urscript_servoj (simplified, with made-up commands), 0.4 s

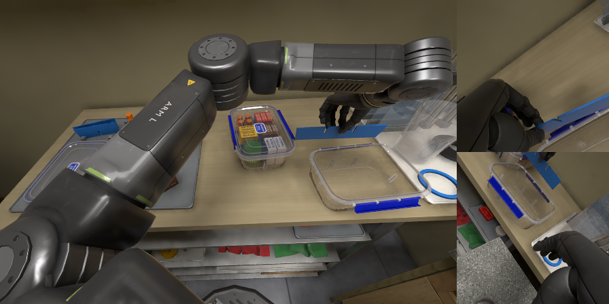R joints 95 76 -75 88 117 -80 -46, 460 -399 1022, 0 0 -100, 50 86 0, 96, tips 15 -12 123, 21 106 124, 4 106 125, -13 107 122, -28 104 102. L joints 107 6 -95 73 67 -100 103, 584 21 1012, 0 0 -100, -76 -65 0, 3, tips 15 -38 125, 21 -51 124, 4 -62 125, -13 -57 122, -28 -65 109. Torso joints 253. Base. Head 34 43. Camera 100 43 1342, 55 41 -73, 55 -83 -4
right: servoj([1.6590, 1.3294, -1.3086, 1.5413, 2.0354, -1.3917, -0.8093])
right: rq_move(0)
right: set_thumb([0.015, -0.012, 0.123])
right: set_index([0.021, 0.106, 0.124])
right: set_middle([0.004, 0.106, 0.125])
right: set_ring([-0.013, 0.107, 0.122])
right: set_little([-0.028, 0.104, 0.102])
left: servoj([1.8730, 0.1010, -1.6635, 1.2677, 1.1770, -1.7427, 1.8053])
left: rq_move(246)
left: set_thumb([0.015, -0.038, 0.125])
left: set_index([0.021, -0.051, 0.124])
left: set_middle([0.004, -0.062, 0.125])
left: set_ring([-0.013, -0.057, 0.122])
left: set_little([-0.028, -0.065, 0.109])
set_torso([0.253])
set_base([0.000, 0.000, 0.0000])
set_head([0.5853, 0.7506])

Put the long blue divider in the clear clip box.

right: servoj([1.6576, 1.3281, -1.3098, 1.5429, 2.0342, -1.3897, -0.8075])
left: servoj([1.8309, -0.1469, -1.6639, 1.1234, 1.1750, -1.7596, 1.8937])
left: rq_move(255)
left: set_thumb([0.016, -0.045, 0.123])
left: set_index([0.020, -0.042, 0.120])
left: set_middle([0.004, -0.063, 0.125])
left: set_ring([-0.012, -0.057, 0.122])
left: set_little([-0.027, -0.066, 0.109])
set_base([0.000, 0.000, -0.0001])
